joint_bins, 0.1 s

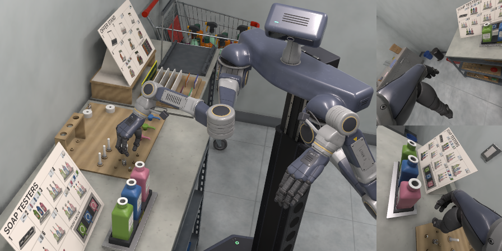R joints -37 87 94 110 -49 -80 -81, 491 -281 168, 0 0 -100, 100 7 0, 23, tips 15 28 124, 24 66 126, 6 66 125, -9 40 65, -21 39 59. L joints 79 82 -30 116 87 -116 26, 349 351 380, 0 0 -100, -100 0 0, 96, tips 15 12 123, 21 -106 124, 4 -106 125, -13 -107 122, -28 -104 102. Torso joints 634. Base. Camera 1238 943 1286, -52 -63 -57, -80 60 6

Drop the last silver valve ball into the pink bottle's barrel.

136 119 139 128 141 131 121 60 128 128 128 128 128 128 128 128 128 128 128 128 128 128 128 128 127 128 129 127 128 128 255 128 128 128 128 128 128 128 128 128 128 128 128 128 128 128 129 128 128 128
